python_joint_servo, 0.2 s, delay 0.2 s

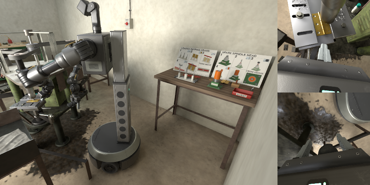R joints 60 13 -124 79 -36 -23 93, 414 -107 530, 8 13 -99, -86 51 0, 82. L joints 65 16 -103 84 -30 -48 -62, 618 53 703, 62 -17 -77, -26 -96 0, 0. Torso joints 690. Base. Camera -327 1132 1330, 5 -90 -44, -100 -6 0
right.servo_j([1.041, 0.227, -2.163, 1.385, -0.620, -0.402, 1.628])
right.gripper.move(0.082)
left.servo_j([1.142, 0.284, -1.794, 1.458, -0.525, -0.829, -1.076])
left.gripper.move(0.000)
torso.move(0.690)
base.move(0.000, 0.000, 0.000)

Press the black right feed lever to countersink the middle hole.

right.servo_j([1.155, 0.237, -2.117, 1.573, -0.770, -0.444, 1.784])
left.servo_j([1.143, 0.283, -1.792, 1.458, -0.529, -0.829, -1.074])
torso.move(0.688)
